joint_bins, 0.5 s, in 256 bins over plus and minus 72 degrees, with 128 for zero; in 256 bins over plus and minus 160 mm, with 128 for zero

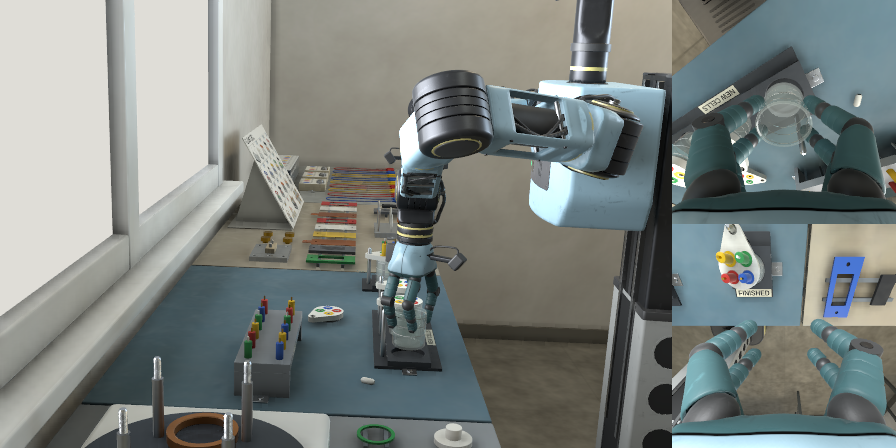R joints 110 100 -110 135 -93 92 -60, 320 -356 972, 0 0 -100, 9 -100 0, 55, tips 18 -35 131, 19 35 131, -19 36 131, -19 -35 131. L joints 104 41 -126 130 -99 63 153, 330 133 877, 0 0 -100, 42 91 0, 39, tips 19 27 130, 19 -28 131, -19 -27 131, -19 27 130. Torso joints 713. Base. Camera 325 1374 1313, 11 -97 -22, -99 -12 3

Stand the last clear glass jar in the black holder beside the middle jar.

128 128 128 128 128 128 128 125 128 128 128 128 128 128 128 128 128 128 128 128 128 128 128 128 128 128 127 54 128 128 128 129 128 129 129 128 128 129 128 128 128 128 128 128
